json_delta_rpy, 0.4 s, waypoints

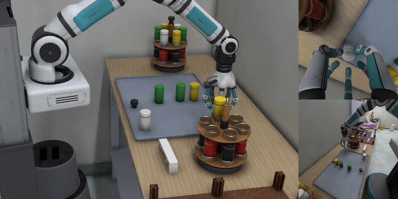R 677 -97 113, 0 0 -100, 51 86 0, 52, tips 0 -34 146, 32 -11 146, 20 27 147, -20 28 147, -32 -11 147. Base. Camera -131 -1327 873, 34 82 -46, 93 -37 3

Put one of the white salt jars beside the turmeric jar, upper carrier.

{"arm": {"position": {"x": 1.3, "y": 1.9, "z": -28.5}, "grip": 0.27, "thumb": {"thumb_x": 0.0, "thumb_y": 4.0, "thumb_z": 1.0}, "index": {"index_x": -4.0, "index_y": 1.0, "index_z": 1.0}, "middle": {"middle_x": -3.0, "middle_y": -4.0, "middle_z": 0.0}, "ring": {"ring_x": 3.0, "ring_y": -5.0, "ring_z": 0.0}, "little": {"little_x": 5.0, "little_y": 2.0, "little_z": 0.0}}, "base": {"forward": -0.1, "left": 0.1, "turn_left": 0.0}}
